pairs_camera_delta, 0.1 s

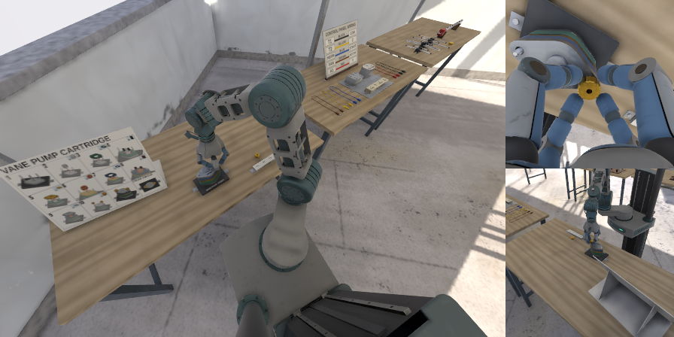R -168 -25 754, 0 56 83, 94 -29 20, 31, tips 0 -25 157, 25 0 158, 0 25 158, -25 0 157. Base. Camera 719, 0 -56 -83

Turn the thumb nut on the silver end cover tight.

position x=-1 y=+0 z=+0 rotation rx=+0.0 ry=-16.6 rz=-24.5 grip=+2 thumb thumb_x=+0 thumb_y=+0 thumb_z=+0 index index_x=+0 index_y=+0 index_z=+0 middle middle_x=+0 middle_y=+1 middle_z=+0 ring ring_x=+0 ring_y=+0 ring_z=+0 | base forward=+0 left=+0 turn_left=+0.0
